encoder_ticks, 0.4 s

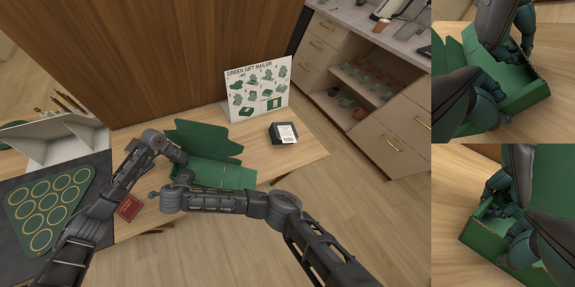R joints 45 -1 -84 92 9 -100 93, 407 138 824, -2 0 -100, 98 -18 -2, 0, tips 14 40 125, 20 54 125, 4 54 125, -12 53 123. L joints 30 30 -34 92 60 -91 -68, 502 190 821, 9 26 -96, 16 95 27, 4, tips 15 -36 124, 22 -54 122, 6 -56 121, -10 -44 55. Torso joints 357. Base. Head 0 60. Camera 227 0 1505, 50 0 -87, 0 -100 0
2563,2033,1089,3091,2153,910,3109,0,14,40,125,20,54,125,4,54,125,-12,53,123,2385,2391,1663,3095,2727,1010,1271,4,15,-36,124,22,-54,122,6,-56,121,-10,-44,55,357,0,0,2048,2048,2731

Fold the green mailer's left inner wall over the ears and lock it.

2570,2031,1103,3114,2159,881,3099,31,15,22,124,21,70,125,3,70,125,-12,72,123,2385,2386,1658,3087,2724,1012,1272,0,19,-69,108,21,-46,119,5,-50,118,-10,-43,56,357,0,0,2048,2047,2731
